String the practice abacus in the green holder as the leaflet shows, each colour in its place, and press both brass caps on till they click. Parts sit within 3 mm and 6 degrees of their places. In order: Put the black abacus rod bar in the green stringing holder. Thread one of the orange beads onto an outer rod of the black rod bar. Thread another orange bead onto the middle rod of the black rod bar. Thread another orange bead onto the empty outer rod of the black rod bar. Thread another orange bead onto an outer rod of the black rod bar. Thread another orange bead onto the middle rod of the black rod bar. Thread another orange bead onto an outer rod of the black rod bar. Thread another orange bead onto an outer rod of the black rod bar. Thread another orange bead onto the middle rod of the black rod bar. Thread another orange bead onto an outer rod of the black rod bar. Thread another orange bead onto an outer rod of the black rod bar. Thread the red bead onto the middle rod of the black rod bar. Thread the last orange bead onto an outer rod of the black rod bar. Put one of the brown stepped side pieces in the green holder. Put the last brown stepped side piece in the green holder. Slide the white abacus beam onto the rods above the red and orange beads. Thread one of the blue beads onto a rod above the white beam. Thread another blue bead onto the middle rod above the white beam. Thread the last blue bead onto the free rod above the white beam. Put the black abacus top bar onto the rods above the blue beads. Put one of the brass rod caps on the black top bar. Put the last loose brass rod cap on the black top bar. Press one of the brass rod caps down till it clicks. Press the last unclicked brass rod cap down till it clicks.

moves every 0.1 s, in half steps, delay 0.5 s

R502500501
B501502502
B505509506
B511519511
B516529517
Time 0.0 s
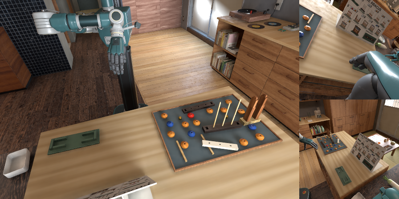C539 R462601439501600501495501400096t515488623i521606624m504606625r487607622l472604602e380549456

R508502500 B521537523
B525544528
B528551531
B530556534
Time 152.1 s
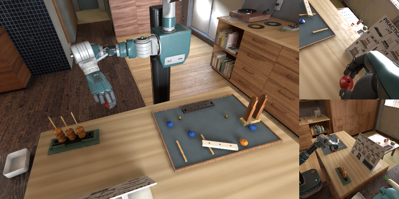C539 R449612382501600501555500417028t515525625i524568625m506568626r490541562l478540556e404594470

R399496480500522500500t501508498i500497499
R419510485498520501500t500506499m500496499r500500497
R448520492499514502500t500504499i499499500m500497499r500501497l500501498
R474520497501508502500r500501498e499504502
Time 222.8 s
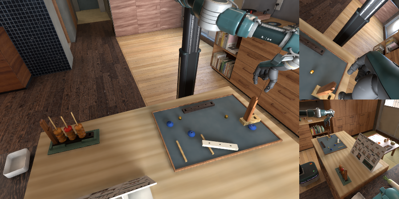C539 R608605389500600500476500597026t515519625i515576626m506544574r490540566l479539560e557540415

hold
R501510504
R502520506
R504526505
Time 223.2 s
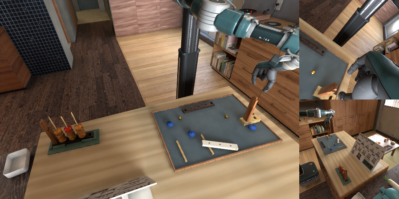C539 R607605388500600500476500597026t515519625i515576626m506544574r490540566l479539560e556541415

R501524504
R501514504
hold
hold
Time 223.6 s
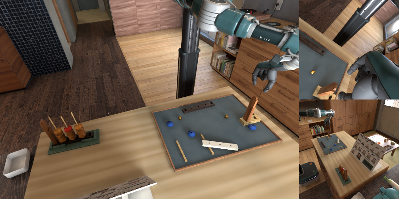C539 R607606388500600500476500597026t515519625i515576626m506544574r490540566l479539560e557541415

hold
hold
R499500502
hold
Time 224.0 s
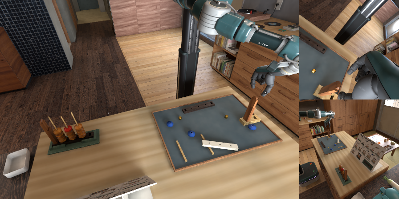C539 R608610389500600500476500597026t515519625i515576626m506544574r490540566l479539560e558544416

hold
R499498504
hold
R501498504
R501508504i500499500
R501524504499498502500
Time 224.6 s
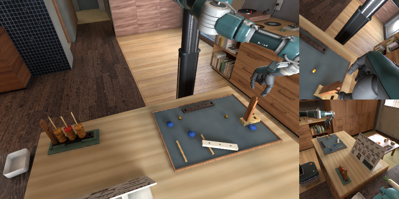C539 R607611389500600500476500597026t515519625i515576626m506544574r490540566l479539560e558544416

R501538504
R501542504
R501540502
R499536504
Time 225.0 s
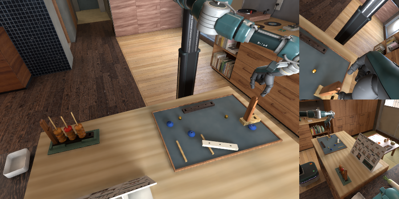C539 R607610389500600500477500597026t515519625i515576626m506544574r490540566l479539560e557544416

R499526504
R501512504
hold
hold
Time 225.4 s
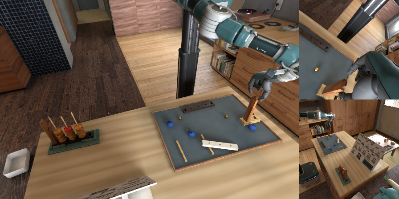C539 R607618389499600500476500597026t515519625i515575626m506544574r490540566l479539560e560547417

hold
Rt500506500i500494500
hold
Rt500506500i500493500
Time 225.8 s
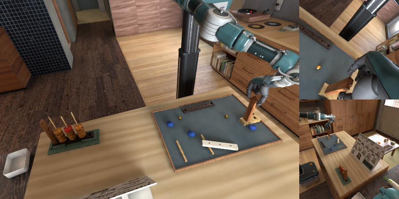C539 R607623389499600500476500597026t515519625i515575626m506544574r490540566l479539560e562551418

Rt500506500i500493500
Rt500506500
Rt500506499i500494499m500500499
Rt501512496i502487496m500500497r500500498l500500498
Rt501514496i502485495r500500497
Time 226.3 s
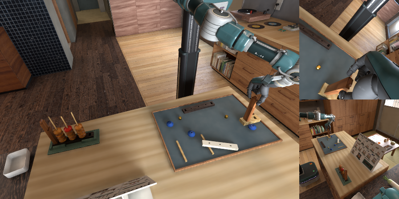C539 R607623389499600500476500597020t515522625i515571626m507544574r490540566l479539560e562550418

Rt501510497i502489497m500500497l501500497
Ri501491497m500500497r500500497
R499490504m500500497r500500497l501501497
R499472504m500500497
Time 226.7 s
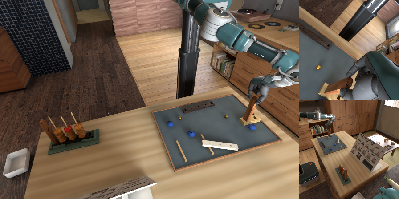C539 R607623389499600500476500597012t515527625i515566626m507544574r490540566l479539560e562550418

R499456504500502500500t501512497i502488497m500500497r500500497l500500498e486472494
R499448504500508500500t501515496i502485496m500500497l500500498
R495440505500520500500t501516496i502484495m500500497r500501497l500500498
R488432509500530500500m500500497l500501498
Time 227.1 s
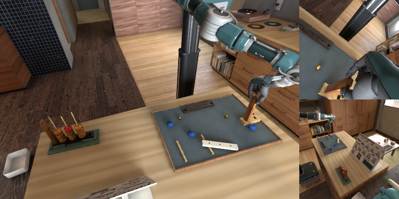C539 R607623389499600500476500597011t515528624i516564625m507544571r490540563l479539557e562550418

R478428510500536500500t501514497i502487496m500500497r500501498
R472428512502540499500t501512497i502488497m500501498l500501499e427466491
R468430513502540499500t501510497i502490497r499501499l500501499
R464432514502540499500t501508498i501492498
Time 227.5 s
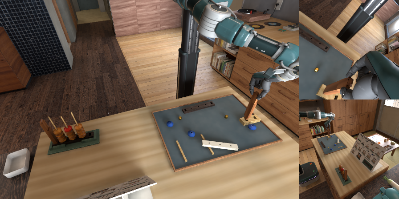C539 R607615389499600500478500598011t515528624i515564625m507544567r490540560l479540554e558546416

R460434513502540499500t501506498i501493498r499502499
R454436513500540500500m500500501r500501500
R450440514500540500500t501507498l500500501
R448444514501540498500t501510498i501491498
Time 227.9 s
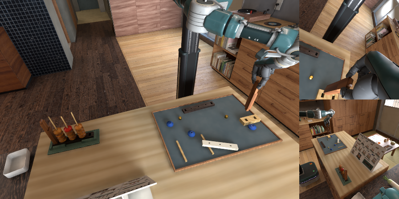C539 R603601390499600499502501600011t515528624i515564625m507544563r490541557l479541552e544539414

R444450513502540499500t501515496i502486496
R439452513502540499500t501516496i502485495m500500499r500500499l500500499e418474533
R437458511500538500500
R432466510500538500500t501514497i502486496
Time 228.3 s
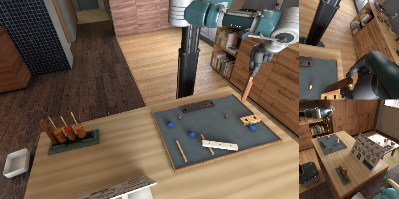C539 R594588392499600500530501595012t515527624i515564625m507545563r490543556l478541551e526534415

R430474511502540499500t501513497i502487496
R428478509502540499500
R425486508500540500500t501511497i502489497
R424494504500538500500t501510498i502490498
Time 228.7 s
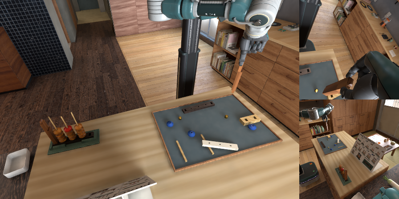C539 R582577394499600500556500583011t515528624i515564625m507545564r490543557l478541552e508529420

R424502504500538500500t500509498i501491498
R426510502500540500500t500508498i501492498
R426518502500540500500t500506499i500493498m500500501r500500501l501500501
R427524499500540500500t501505499i501495498m500499502r500500502l501500502
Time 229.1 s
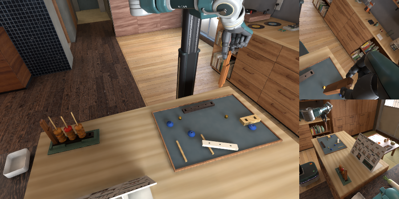C539 R568572396499600500577500564011t515528624i515564625m507545563r490543556l478541551e491528430

R431528498500538500500t501504499i501496499m500499504r500499503l501499503
R433534498500538500500t501504499m499499504r500499503l501499503
R435538497500540500500t501507498i501493498
R437540497500540500500t500511497i501488497m500501500r500500499l500500499
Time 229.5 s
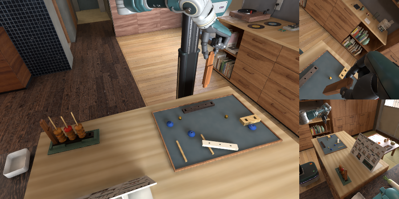C539 R552572396500600500592500539012t515528624i515564626m507545563r490543556l478541551e477529443

R439544496500540500500m500501498r500501498
R441548496500540500500t501514497i502486496r500501497l500501498
R442548493500540500500m500500497l500501498
R444550493498540501500t501512497i502487496r500501498
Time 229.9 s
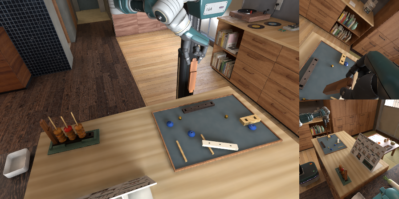C539 R537578395500600501599500512012t515528624i515565626m507544566r490542559l479540554e468530456

R446552494499540502500t501510497i501489497
R448554493500538500500t501508498i501491498m500501499e491504527
R452554492500538500500t501507498i501493498m500501500e493506521
R454552492500538500500m500500501r500500501e494504516
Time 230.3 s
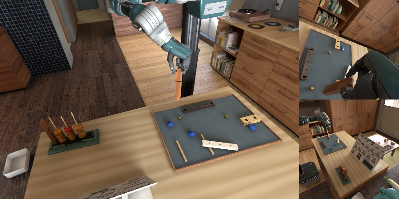C539 R524587394500600501599500483011t515528624i515564626m506544565r490542558l478541553e463531466

R462542496498532501500t501506499i501493498m500499502r500499501l501500501e497498511
R472532497498524501500t501508498i501492498e498498507
R485520500498514501500t501511497i502489497e498500501
R496508501t501512497i502488497m500501499r499501499e499502498
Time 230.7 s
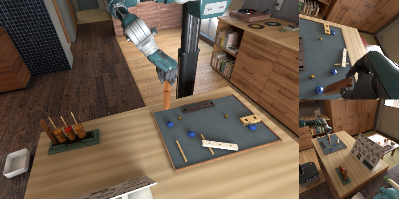C539 R512598392500600501590500456011t515528624i515564626m507545563r490543556l478541551e461531473

R501500502l500500499e499502498
Rt501512497i502487496e499502498
Ri502488496
Rt501510498i502489497 B500498500
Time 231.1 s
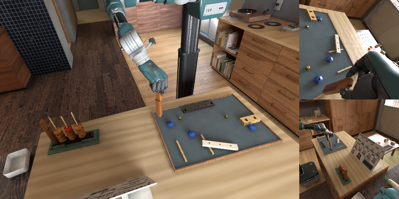C539 R504608390500600501577500437012t515528624i515564625m507544564r490542557l479541552e460531476

Ri501489497m500500499 B500493500
Rt501513497i501487497 B499486500
Rr500500499 B498479500
Rt501511497i502489497 B498472500
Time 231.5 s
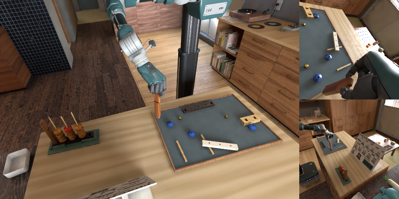C539 R503609390500600501576500435011t515528624i515564626m507545563r490543557l478541551e460531476

Rt500509498i501491497 B498466500
Rt500506499i501493498m500500501r500500501 B498461500
Rt500505499i501495499m500500502l500500501 B497457500
Rm500499504r500499503l501499502 B497455500
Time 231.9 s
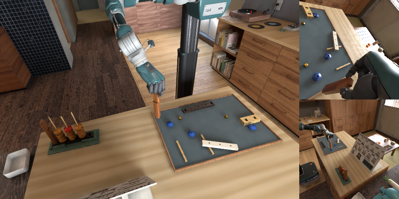C539 R501609389500600500576500435012t515528624i515564625m507545563r490543556l478541551e457531475

Ri501495499l501499503 B497454500
Rt500504499i500495499m500499503r500499503 B498455500
Ri500496499m500500503l500500502 B497457500
Rr500499502 B497460500
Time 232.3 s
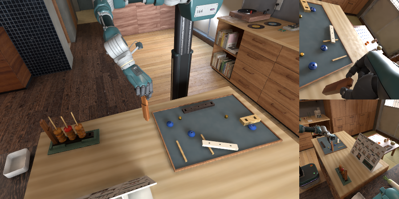C539 R488609386500600501576500435012t515528624i515564626m507545562r490543556l478541551e444531472

Rm500500502l500500501 B498463500
Ri501495499 B498468500
Rt501505499i501494498 B498474500
Rt501506499m500500499 B499481500
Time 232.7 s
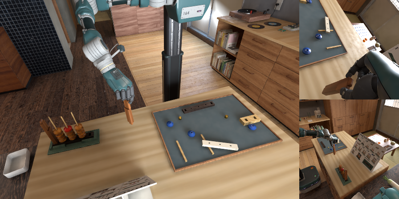C539 R469609382500600500576500435012t515527625i515565626m507544566r490542559l479540554e426531467

Rr500501499l501500499 B500488500
Rt501510498i501491498m500501498r500501498
Rt501514497i502487497m500500497r500501497l500501498
Rt501514496i502486496l500501498
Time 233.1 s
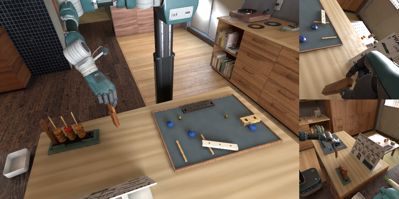C539 R454609378500600500576500435012t515527624i515565626m507544569r490541561l478540555e411531464

Rt501512497i502487496m500500497r500501497l500501498
Rt501509498i501490497l500501498
Rt501507498i501493498m500501498l500500499
Rt501506499i501494499m500501500
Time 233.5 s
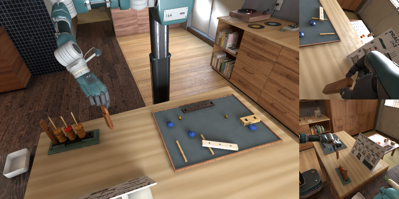C539 R449609376500600501576500435012t515527625i515564625m507544568r490541560l479540555e405531462

Rt500505499i500495499m500500502r500500501l501499501
Rr500499502l501499502
Rm499499503r500499503
Rt501504499i501496499m499500503l500499502
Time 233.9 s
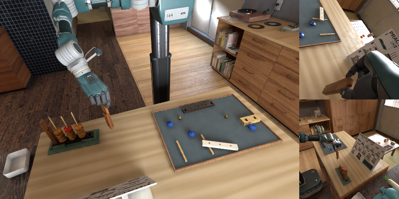C539 R449609376500600500576500435011t515528625i515564626m507544564r490542557l478542552e406531462

Rt500503499m500500503r500500502l500499502
Ri500497499m500500503r500499502l500499502
Rt500504499i500496499r500499502l501500502e501508502
R503496503t501508498i501493498m500500501r500500501l501500500
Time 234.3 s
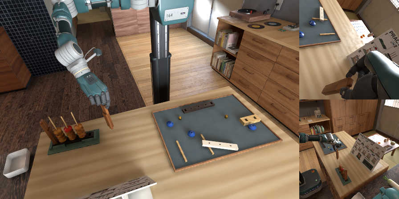C539 R449609376500600501576500435012t515527625i515565626m507544565r490542558l478541552e406531462

Rt501511498i502489497m500500498r500501498l500501498e499516504
Rt501512497i502488496m500500497l500501498e500518506
Rt501513497i502486496m500500497r500500497l500501498e498524507
Ri502487496m500500497r500501497l500501498e498524507
